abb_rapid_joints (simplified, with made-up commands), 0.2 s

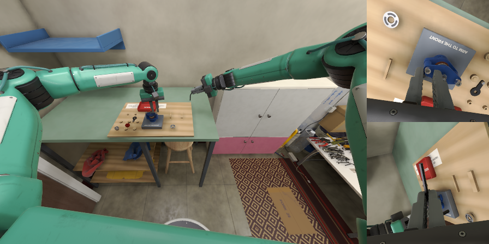R joints 117 11 -146 71 -141 -38 -15, 761 20 177, 21 84 -50, -11 -48 -87, 4. L joints 102 39 -104 90 99 -84 -111, 647 222 115, 0 0 -100, -34 94 0, 14. Torso joints 581. Camera 138 10 536, 71 8 -70, 11 -99 0
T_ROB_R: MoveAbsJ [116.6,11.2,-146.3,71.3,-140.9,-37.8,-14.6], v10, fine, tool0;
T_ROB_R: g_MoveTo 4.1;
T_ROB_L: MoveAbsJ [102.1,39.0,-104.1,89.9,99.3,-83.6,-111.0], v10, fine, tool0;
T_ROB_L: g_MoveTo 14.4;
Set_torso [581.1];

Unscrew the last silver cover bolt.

T_ROB_R: g_MoveTo 0.0;
T_ROB_L: MoveAbsJ [100.6,39.2,-103.4,90.1,98.0,-83.2,-139.5], v50, fine, tool0;
